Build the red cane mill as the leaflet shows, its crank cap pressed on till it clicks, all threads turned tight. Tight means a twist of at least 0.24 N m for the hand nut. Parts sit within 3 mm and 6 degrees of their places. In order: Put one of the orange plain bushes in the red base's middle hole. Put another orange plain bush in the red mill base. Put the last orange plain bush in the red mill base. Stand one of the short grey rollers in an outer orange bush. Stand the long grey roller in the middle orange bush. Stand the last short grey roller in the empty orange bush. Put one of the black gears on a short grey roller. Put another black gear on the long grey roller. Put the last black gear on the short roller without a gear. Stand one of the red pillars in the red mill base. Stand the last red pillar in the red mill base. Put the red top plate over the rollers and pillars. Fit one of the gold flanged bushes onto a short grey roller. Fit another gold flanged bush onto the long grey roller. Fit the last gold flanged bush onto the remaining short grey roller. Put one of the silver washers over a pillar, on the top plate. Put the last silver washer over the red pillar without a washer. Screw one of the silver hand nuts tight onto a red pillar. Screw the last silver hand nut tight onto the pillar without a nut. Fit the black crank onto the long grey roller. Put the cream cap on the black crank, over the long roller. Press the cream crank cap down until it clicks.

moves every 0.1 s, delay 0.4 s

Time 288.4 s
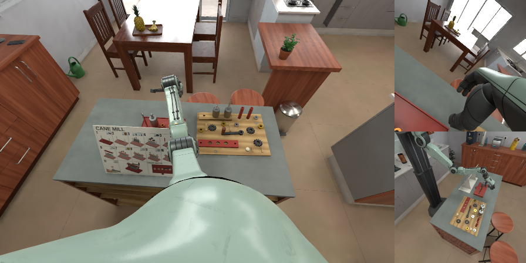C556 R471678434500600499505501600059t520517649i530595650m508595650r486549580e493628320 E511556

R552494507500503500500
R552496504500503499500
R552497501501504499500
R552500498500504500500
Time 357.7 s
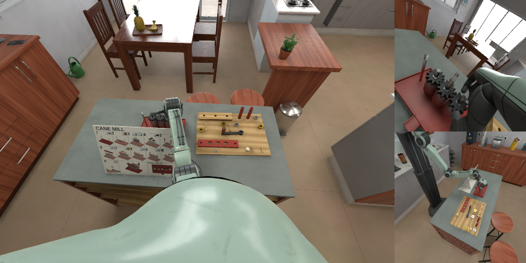C556 R456692408492600498477500597034t521520636i521593637m508553584r486548577e493646298 E511556

R539483508500503500500
R542487509499503500500
R539491508
R533496507500502500500
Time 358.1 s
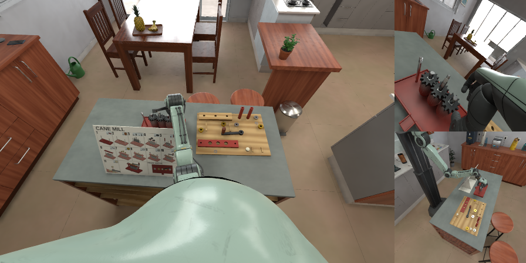C556 R463685410492600498478500598035t521519636i521594637m508553589r486549579e496646300 E511556

R524502505
R513505502
R506505501
hold
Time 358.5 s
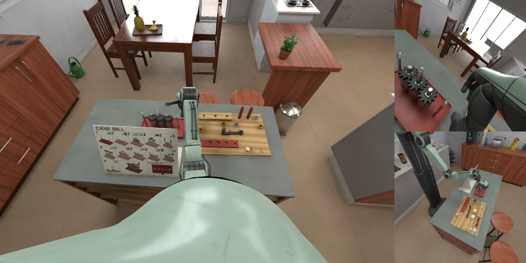C556 R481680414492600498482501598035t521519635i521594637m508553589r486548579e502644303 E511556

hold
hold
R500502500
R500507500e499507500
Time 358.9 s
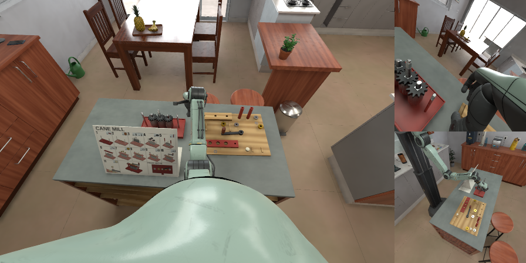C556 R486682415492600498483501599035t521519635i521594637m508553589r486548579e504644303 E511556

R500514499e499515500
R500520499e499520499
R500524500e499521499
R500524500e499521500
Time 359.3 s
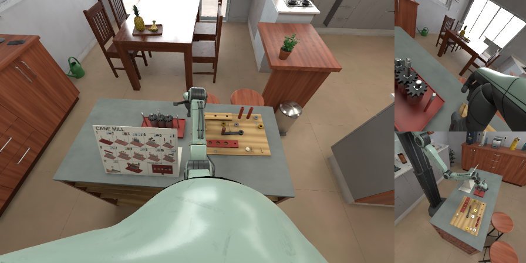C556 R486682415492600498483500599035t521519635i521594637m508553589r486548579e504644303 E511556

R500522500e499521500
R500520500e499521500
R500520500e499521500
R500521500e499521500
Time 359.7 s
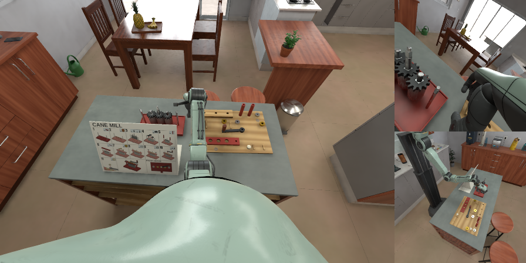C556 R486683415492600498483501599035t521519635i521594637m508553589r486548579e504644303 E511556

R500521500e499520500
R500519500e500519500
R500518500e500519500
R500517500e500519500
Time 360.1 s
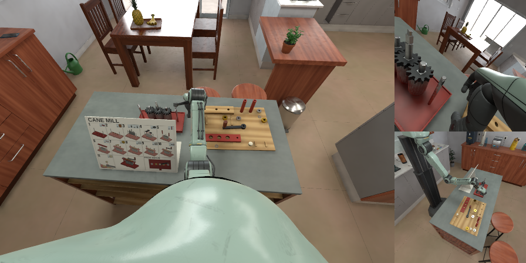C556 R486684415492600498483501599035t521519635i521594637m508553589r486548579e504644303 E511556

R500512500e499519501
R500505500e499511501
hold
R500500500
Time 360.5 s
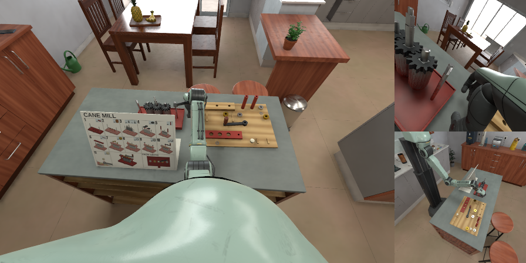C556 R486683415492600498483501599035t521518635i521594637m508553589r486548579e504644303 E511556

hold
hold
R503497501t500501498i500499498
R508493502t501505493i501496493
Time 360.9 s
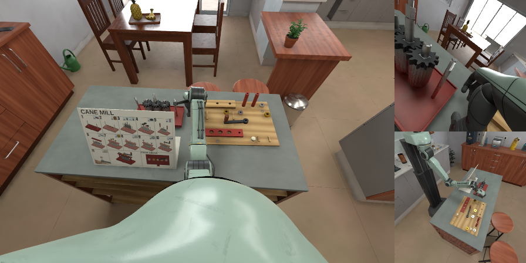C556 R486682415492600498483500599035t521519635i521594637m508553589r486548579e504644303 E511556

R519489504500501500500t501508494i501493494
R529486505500502499500t501505496i501496497
R538485507500503499500i501496500
R544485509500503500500i500496500
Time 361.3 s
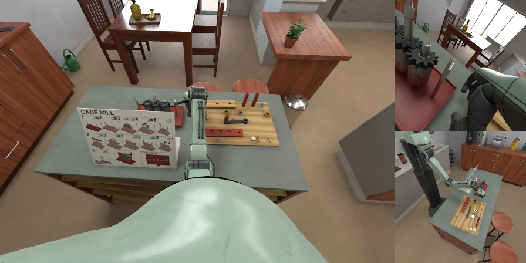C556 R488680415492600498483501599032t521521633i521591634m508553589r486548579e505644304 E511556

R547485510500503500500t500501500i500496500
R548486510500503500500t500503500
R548487509500503499500t500502500
R547488509500503499500t501505499i501495498m500500498r500500498
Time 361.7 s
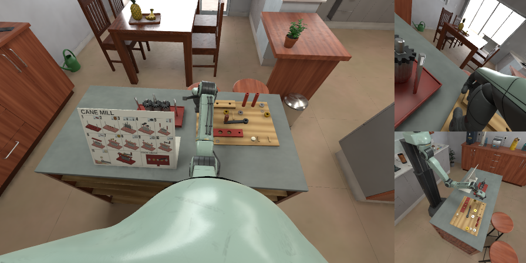C556 R504674419492600498487500599024t522526629i523585631m508553589r486548579e511641308 E511556

R547488509500503500500t500502500i500500499m500500501r500500501
R548488509500504500500i500501500m500500501r500500501
R548489510501504499500
R548489510501503499500
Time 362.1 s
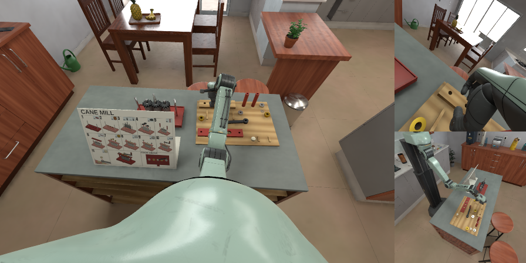C556 R525668423493600499491501600019t522529628i523582630m508553589r486549579e520635313 E511556

R548490509500503499500
R548491509500503499500
R547492510501503499500
R545493509501503500500
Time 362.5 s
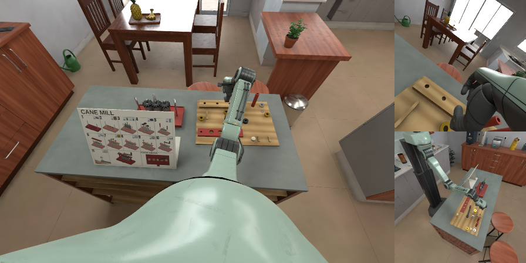C556 R546663428493600499496500600018t522530629i523582630m508553590r486549580e530626319 E511556

R538497507500503500500
R528500506
R515505504
R506508501
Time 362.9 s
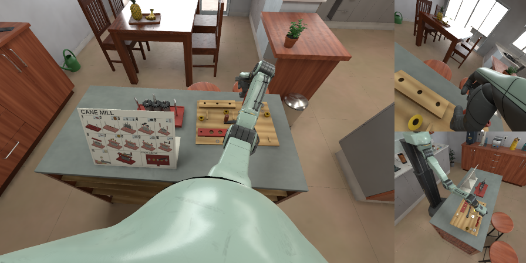C556 R567660433493600500501500600019t522530629i523582630m508553590r486549580e542614325 E511556

R501506500
hold
hold
R500506500
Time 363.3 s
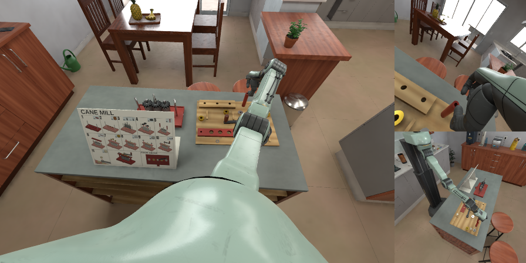C556 R576661434493600499502501600019t522530629i523582630m508553590r486549580e546606327 E511556

R500511500
R500515500
R500516500
R500514500
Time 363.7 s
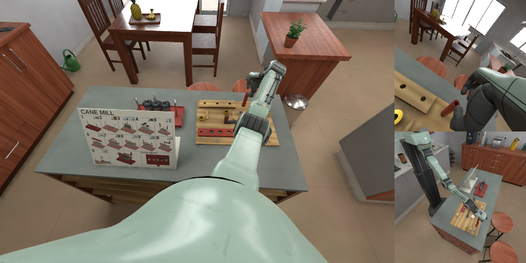C556 R576663434493600500502501600019t522530629i523582630m508553590r486549580e546606327 E511556

R500510500
hold
R500501500
hold
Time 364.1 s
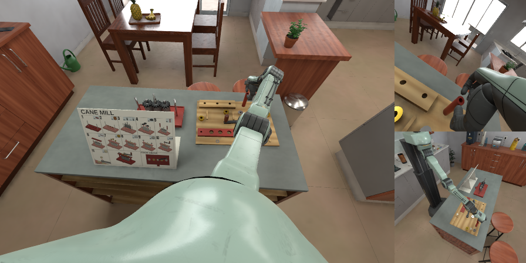C556 R576669434493600499502501600019t522530629i523582630m508553590r486549580e546606327 E511556

hold
Rt500502500i500499500
Rt500505500i500496501
hold
Ri501495500
Rt500502500i501495500
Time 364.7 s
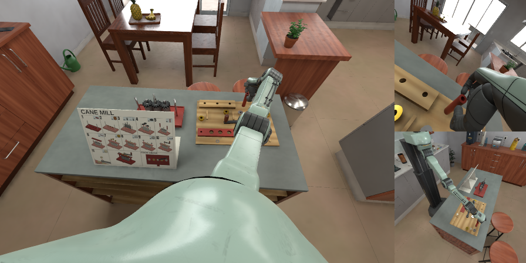C556 R576671434493600500502500600018t522530629i523582630m508553590r486549580e546606327 E511556

Ri501495500
Rt500502500i500495500
Rt500499500i500495500
Rt500503498i500496498m500500499
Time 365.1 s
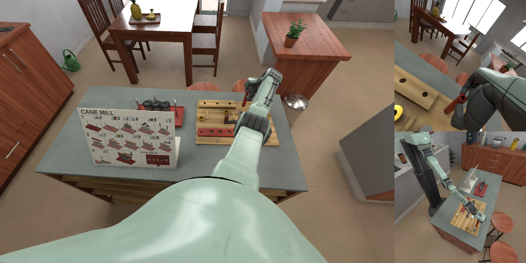C556 R576671434493600500502500600011t522535629i524577631m508553590r486549580e546606327 E511556

Rt501512494i502489493m500500497r500500497
Rt503521490i504483489m500500496r500500496
Rt503521490i504481489m500500496
Rt503522489i503479488m500500496r500500497
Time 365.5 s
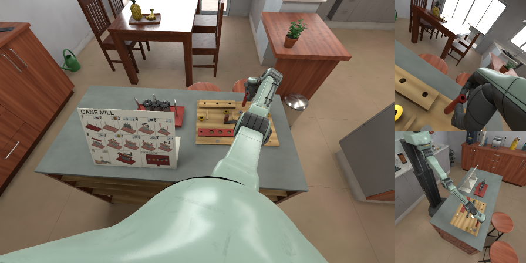C556 R576671434493600500502500600009t522534629i524572631m508553590r486549580e546606327 E511556

Rm500500496r500500497
Rt504522489m500500496r500500497
Rm500500496r500501497
Rm500500496r500501497
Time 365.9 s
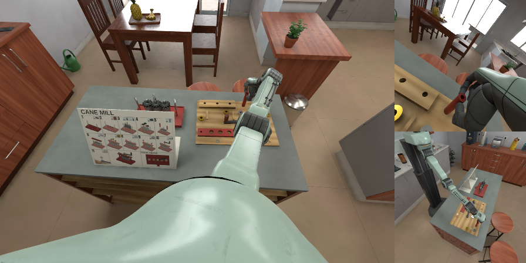C556 R576671434493600500502500600006t521537628i525572630m508553584r486549575e546606327 E511556

R500499500
R500494500m500501497r500501497
R499488500
R498478499
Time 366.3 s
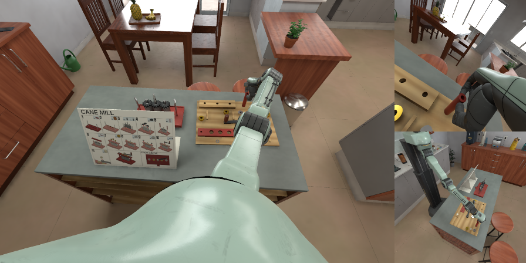C556 R576671434493600500502500600006t522537628i525572631m508553579r486549571e546606327 E511556

R495470499r500501499
R484470497500498500500
R472474494500495500500
R462477491500494500500
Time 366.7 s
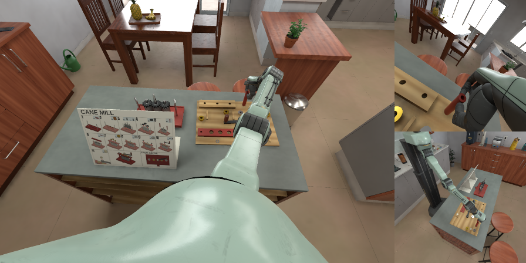C556 R575666434493600500502500600006t522537628i525572631m508554576r486550568e546607326 E511556

R455476490499493500500
R451478489499493500500
R450480489499493501500
R450483489499492501500
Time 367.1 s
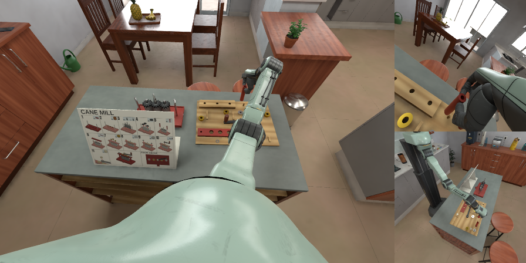C556 R564654432494600500497499600006t522537628i525572631m508554576r486551568e540615324 E511556

R449483489499492501500
R448483489499492501500
R448484489499492501500
R449485489499492501500
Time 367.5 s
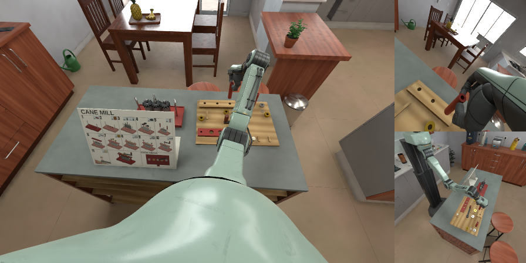C556 R543645426494600499486500599006t522537628i525571631m508554576r486551568e531622322 E511556

R449486489499492501500
R448486489499492500500
R448486489500493500500
R448487489500493501500
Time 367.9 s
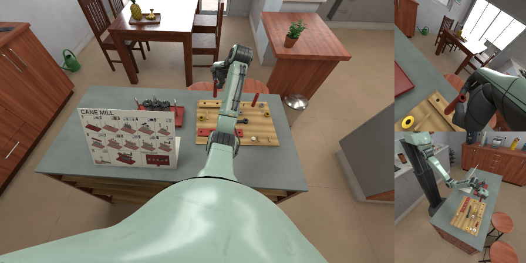C556 R521638421494600498475500597006t522537628i525571631m508554576r486551568e522625322 E511556

R448488489499492501500
R449490489499492501500
R451491489500493501500
R458494490500495500500
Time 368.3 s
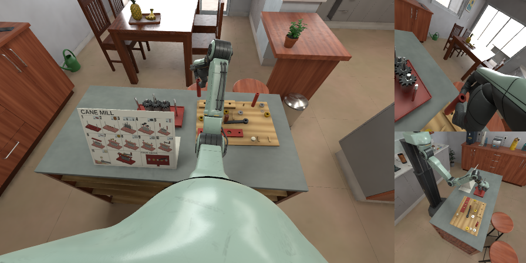C556 R500633416495600498465500594006t522537628i525571631m508554576r486551568e514627322 E511556

R467498493
R480503496
R492506498
R499506499
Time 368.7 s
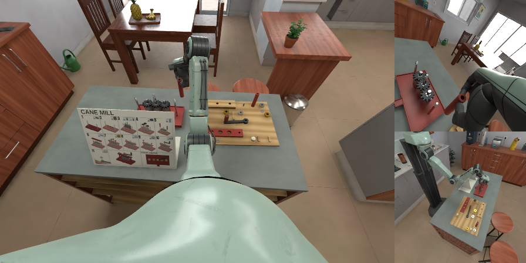C556 R478629411494600497455500589006t522537628i525571631m508554576r486551568e504627322 E511556

R500503500
R500501500
hold
hold
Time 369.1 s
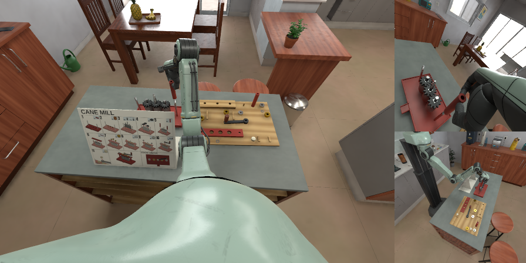C556 R471631409495600497454501589006t522537628i525571631m508554576r486551568e499628321 E511556

hold
R502500499500499503500
R502501499501499505500
R502502499501500504500t505522489
R501503499
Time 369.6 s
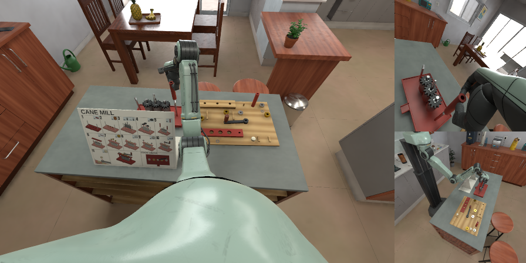C556 R471631409495600497454501589006t522537628i525571631m508554576r486551568e499629320 E511556

R500503500
R499503500
R500502500
R500502500
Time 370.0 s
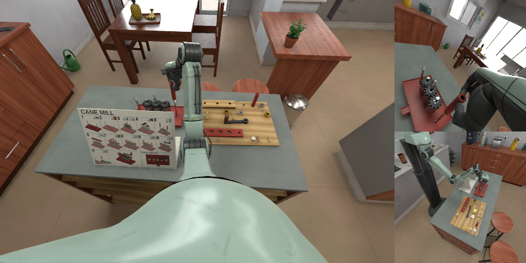C556 R471632409490599497454497589006t522537628i525571631m508554576r486551568e500630319 E511556

R500502500
R500502499
hold
hold
